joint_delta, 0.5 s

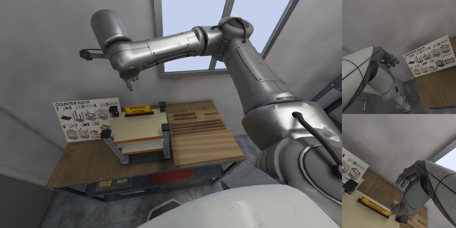R joints 95 45 -72 123 65 -101 108, 605 -36 1326, 4 0 -100, 97 -23 4, 53, tips 13 16 134, 25 85 136, 6 85 136, -12 86 132. L joints 44 96 -8 121 90 -86 42, 536 442 1433, 0 0 -100, -100 0 0, 104, tips 9 10 133, 25 -112 135, 7 -113 135, -11 -113 131. Torso joints 901. Base. Head -23 47. Camera 129 -29 1599, 63 -27 -73, -39 -92 0

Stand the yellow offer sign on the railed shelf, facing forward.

done
